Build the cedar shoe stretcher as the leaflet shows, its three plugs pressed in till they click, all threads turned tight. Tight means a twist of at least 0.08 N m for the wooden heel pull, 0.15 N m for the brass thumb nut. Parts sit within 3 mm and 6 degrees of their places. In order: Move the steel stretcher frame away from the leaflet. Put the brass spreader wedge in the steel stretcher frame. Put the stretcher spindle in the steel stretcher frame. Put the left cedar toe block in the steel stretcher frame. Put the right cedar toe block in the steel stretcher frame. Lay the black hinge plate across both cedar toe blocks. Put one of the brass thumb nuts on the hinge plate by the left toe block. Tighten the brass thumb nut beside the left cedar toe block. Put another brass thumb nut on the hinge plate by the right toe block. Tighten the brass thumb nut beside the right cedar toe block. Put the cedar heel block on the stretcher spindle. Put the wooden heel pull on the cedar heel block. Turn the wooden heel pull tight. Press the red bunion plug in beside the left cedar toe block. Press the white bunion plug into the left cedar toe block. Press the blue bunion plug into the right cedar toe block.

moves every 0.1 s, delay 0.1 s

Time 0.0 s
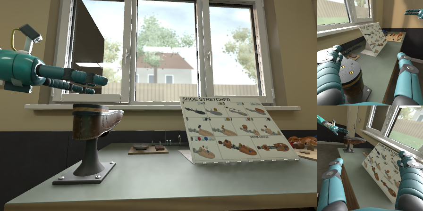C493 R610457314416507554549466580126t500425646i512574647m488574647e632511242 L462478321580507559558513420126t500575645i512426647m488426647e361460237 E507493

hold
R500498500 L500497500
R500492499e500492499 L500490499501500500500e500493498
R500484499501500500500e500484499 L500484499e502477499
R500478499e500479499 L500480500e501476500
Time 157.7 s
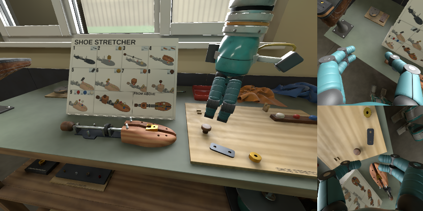C527 R533535313498600505452503412036t500473629i512525630m488525630e606477289 L401497319478579557593500536069t500544645i512457647m488457647e363463232 E493528

R516525493495505498500
R512526494497504499500
R507523497
R503517498
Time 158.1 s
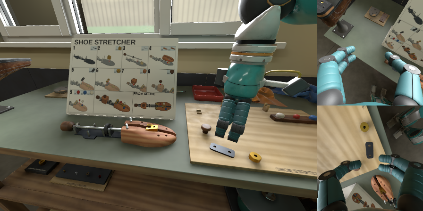C527 R538545310500600499447499415036t500473630i512525630m488525630e609481286 L401497319478579557593500536069t500544645i512457647m488457647e363463232 E493528

R501512499
R500507500
R500503500
hold
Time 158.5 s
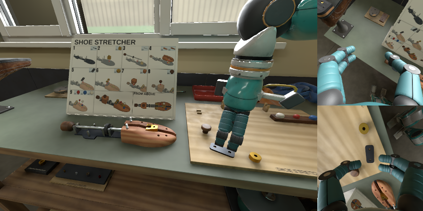C527 R539549310500600500447500415036t500473630i512525630m488525630e609483285 L401497319478579557593500536069t500544645i512457647m488457647e363463232 E493528

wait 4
R500503500e500498502
R500507500
R499511501500499500500
R499513501
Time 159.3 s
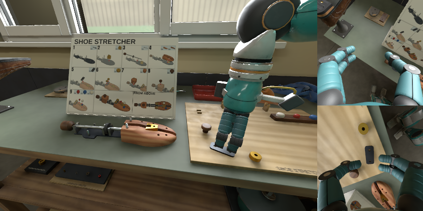C527 R539551310500600500447500415036t500473630i512525630m488525630e609483286 L401497319478579557593500536069t500544645i512457647m488457647e363462232 E493528

R500515500
R500515500
R500513500
R500509500
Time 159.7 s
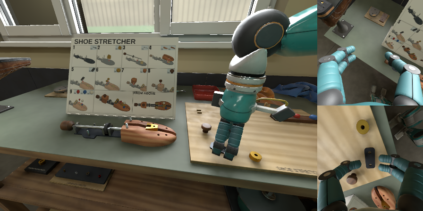C527 R539557310500600499448499415036t500473630i512525630m488525630e608486285 L401497319478579558593500536069t500544645i512457647m488457647e363462232 E493528

R500506500
R500505499
hold
hold
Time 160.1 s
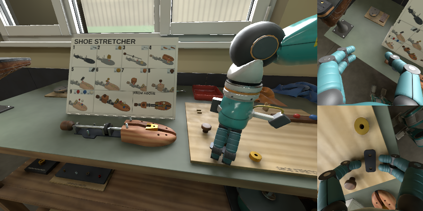C527 R539559310500600500448500415035t500473629i512525630m488525630e608487285 L401497319478579558593500536069t500544645i512457647m488457647e363462232 E493528

R500501499500500500500t500505500i500496500m500496500
Rt500506500
Ri500495500m500495500
R500501500i500495500m500496500
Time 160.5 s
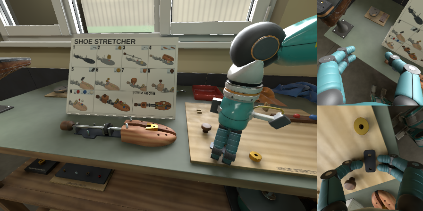C527 R539559310500600500448500415027t500478629i512522630m488522630e608487285 L401497319478579557593500536069t500544645i512457647m488457647e363462232 E493528

Rt500502501m500496501
Ri500496501m500496501
Rt500503500i500496500m500495500
Rt500503500i500495500m500495500
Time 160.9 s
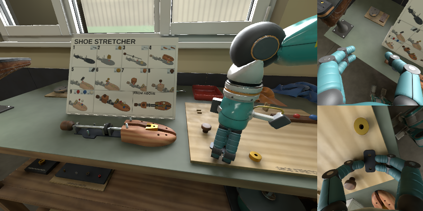C527 R539559310500600500448500415020t500480629i512517631m488517631e608487285 L401497319478579557593500536069t500544645i512457647m488457647e363462232 E493528

Rt500504500i500495500m500495500
Rt500500499i500499500m500499500
Rt500502498i500498498m500498498
hold
Rt500504499i500497499m500497499
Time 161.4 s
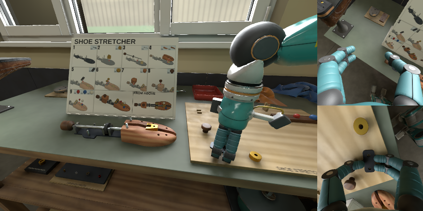C527 R539559310500600500448500415019t500480629i512516630m488516630e608487285 L401497319478579557593500536069t500544645i512457647m488457647e363462232 E493528

hold
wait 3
R500499500
R500496500
R500493500
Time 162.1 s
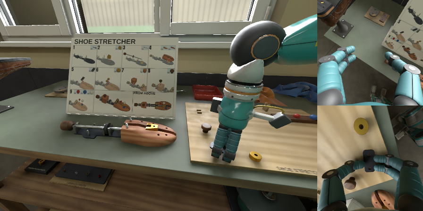C527 R539558310500600500448500415018t500481629i512515631m488515631e608487285 L401497319478579557593500536069t500544645i512457647m488457647e363462232 E493528

R500490501
R500487500t500505498i500496498m500496498
R500485500
R500485501
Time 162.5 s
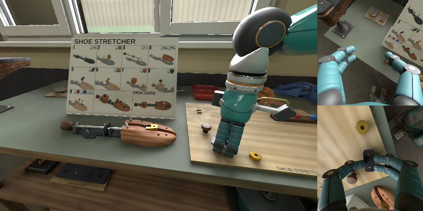C527 R539553310500600500448500415017t500481630i512515631m488515631e608484286 L401497319478579558593500536069t500544645i512457647m488457647e363462232 E493528

R500487500
R500492500
R500497500
Rt500506497i500495498m500495498
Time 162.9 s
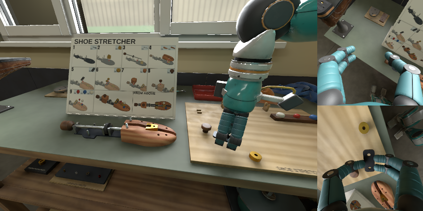C527 R539549310500600500448500415017t500481630i512515631m488515631e609482286 L401497319478579557593500536069t500544645i512457647m488457647e363462232 E493528

hold
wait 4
R497489502500498500500
R493477504501495500500
R488475507503487500500
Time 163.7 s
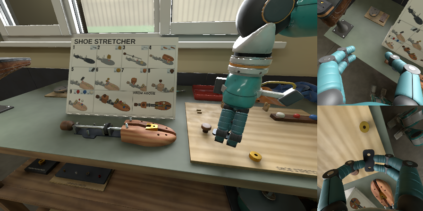C527 R537545311500600501451501413017t500481630i512515631m488515631e608480287 L401497319478579558593500536069t500544645i512457647m488457647e363462232 E493528

R484479509504479501500
R481484510507477501500
R481488510510477502500
R481491508512478502500e494494504
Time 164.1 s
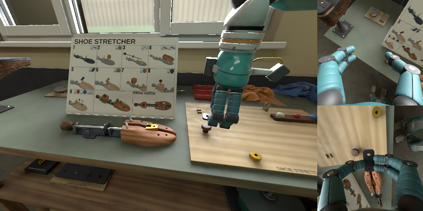C527 R529537316497599511481510402017t500481630i512515631m488515631e604478291 L401497319478579557593500536069t500544645i512457647m488457647e363462232 E493528

R481493508514479502500e495495503
R481494507514479502500
R480497507514479501500
R479496507515480501500
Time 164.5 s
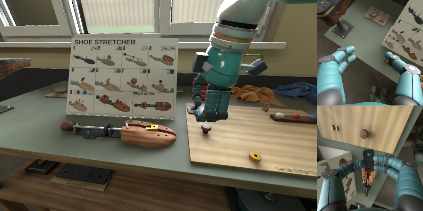C527 R521535319488595529513530406016t500481630i512515631m488515631e601477292 L401497319478579557593500536069t500544645i512457647m488457647e363463232 E493528

R479497506515480500500
R478498506513479498500
R476499507510478496500
R474499507505478494500
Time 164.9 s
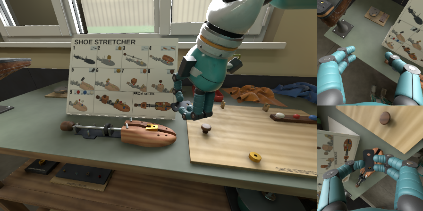C527 R510534323480589541542546422016t500481630i512515631m488515631e597478294 L401497319478579557593500536069t500544645i512457647m488457647e363463232 E493528

R473499506500478491500
R473499506497478489500e470488515
R474501505495478489500e467487514
R475502504493479489500
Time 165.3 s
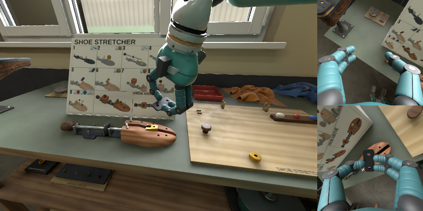C527 R499534325481593532572535440016t500481630i512515631m488515631e584474301 L401497319478579557593500536069t500544645i512457647m488457647e363463232 E493528

R475502503491479489500
R475503503490479489500
R476505503490480489500
R477506502490480489500
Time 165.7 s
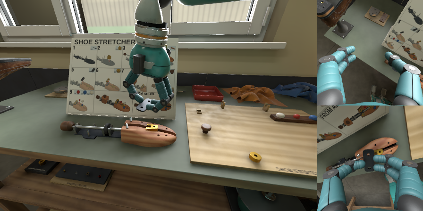C527 R488536326491599513592513462014t500483629i512514630m488514630e566472304 L401497319478579557593500536069t500544645i512457647m488457647e363463232 E493528

R477507501490480491500
R480510500492482494500t500502500i500497500m500497500
R485511500496485496500t500500503i500499502m500499502
R490512500499491498500t500502503i500497502m500497502
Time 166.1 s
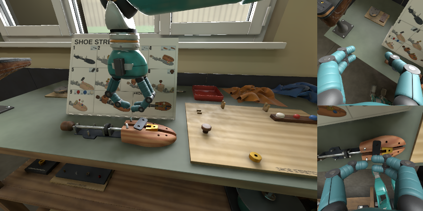C527 R480540326501600500599499488006t500487628i512510629m488510629e550473304 L401497319478579557593500536069t500544645i512457647m488457647e363463232 E493528

R493511501t500503502i500496501m500497501
R497508500500500500500t500505500i500495500m500495500
Rt500505500i500496500m500496500
R500500500t500505500
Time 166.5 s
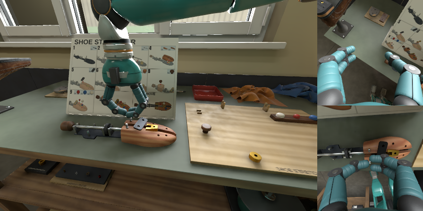C527 R478543326501600500600499490000t500491629i512505631m488506631e548475304 L401497319478579557593500536069t500544645i512457647m488457647e363463232 E493528

Rt500500499i500499500m500499500
R500500500t500502499i500497499m500498499
Rt500503497i500496498m500496498
Rt500505498i500496498m500495498
Rt500502499i500498499m500497499
Rt500501500i500500499m500499500
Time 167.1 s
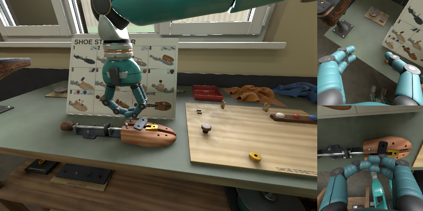C527 R478543326501600500600499490000t500494629i512503630m488503630e548475304 L401497319478579557593500536069t500544645i512457647m488457647e363463232 E493528

Ri500500499m500500499
Ri500499500m500500499
Ri500499500
R500499500500499500500m500499500
R502496500500495501500
R504492500500490502500
R506492500501483503500
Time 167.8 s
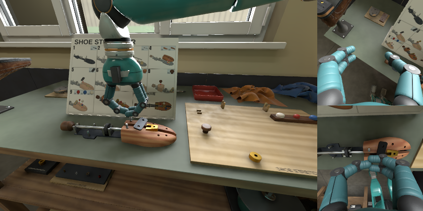C527 R479541326500600500600500498000t500494629i512503630m488503630e550474304 L401497319478579557593500536069t500544645i512457647m488457647e363463232 E493528

R507494500502477503500
R507496499502475503500
R507496499502475504500
R507497500502475504500
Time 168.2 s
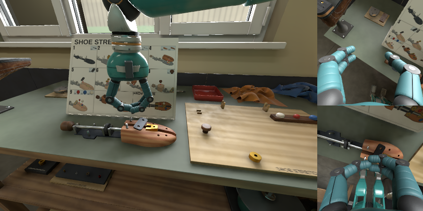C527 R482539326495600503594504534000t500494629i512503630m488503630e556473305 L401497319478579558593500536069t500544645i512457647m488457647e363463232 E493528

R507497500502475503500
R507498500503475503500
R507498500503475503500
R507499499504475503500
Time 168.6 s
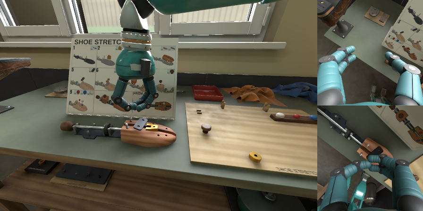C527 R485538326489599504574506567000t500494629i512503630m488503630e563473305 L401497319478579557593500536069t500544645i512457647m488457647e363463232 E493528

R507499499504475503500
R506500499504475503500
R506500500505476503500
R505500500505479502500
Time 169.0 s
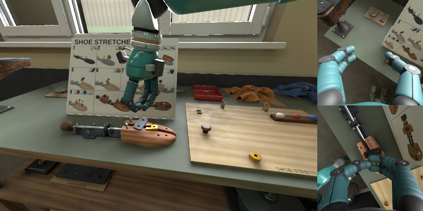C527 R487538326483598505544502590000t500494629i512503630m488503630e569473304 L401497319478579557593500536069t500544645i512457647m488457647e363463232 E493528

R504500500503484502500
R503501500502489501500
R502502500501493501500
hold
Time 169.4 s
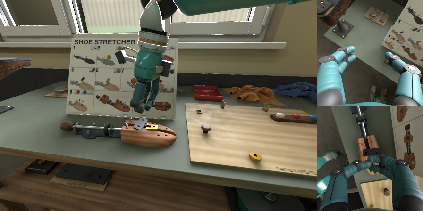C527 R489538326481598506527500596000t500494629i512503630m488503630e572473304 L401497319478579557593500536069t500544645i512457647m488457647e363463232 E493528

R500500500500499500500
hold
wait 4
Rt500495505i500506506m500504504
Rt500476516i500524516m500524516
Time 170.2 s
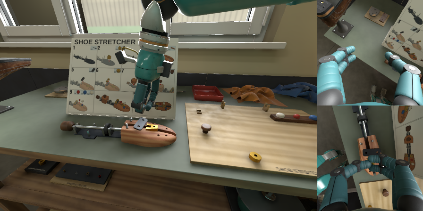C527 R489538326480598506526500597000t500494629i512503631m488503630e572473304 L401497319478579557593500536069t500544645i512457647m488457647e363463232 E493528

Rt500454520i500546518m500546519
Rt500443512i500551513m500552514
Rt500454501i500546502m500546502
Ri500529497m500529497
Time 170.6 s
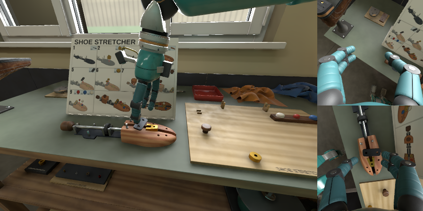C527 R489538326480598506526500597090t500443650i512551651m488551651e572473304 L401497319478579557593500536069t500544645i512457647m488457647e363463232 E493528

Rt500488497i500517496m500517496
hold
Ri500503499
Rt500504500i500498500m500498500
